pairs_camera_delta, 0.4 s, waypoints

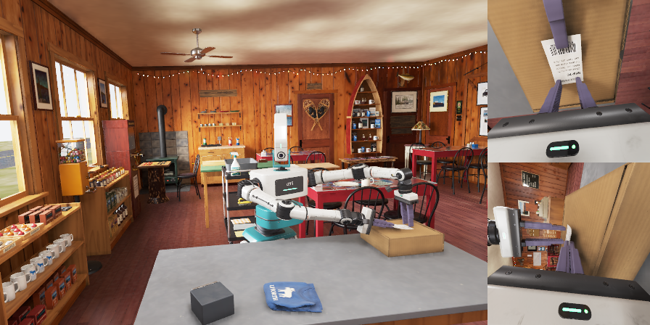R 756 322 1644, 96 20 18, -22 97 9, 0. L 851 313 1656, 16 98 15, -14 -13 98, 36. Base. Camera 672, -4 -99 -13

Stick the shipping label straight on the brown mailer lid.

R: position x=+0 y=+0 z=+0 grip=-1 | L: position x=+0 y=+3 z=+0 | base forward=+0 left=+0 turn_left=+0.0
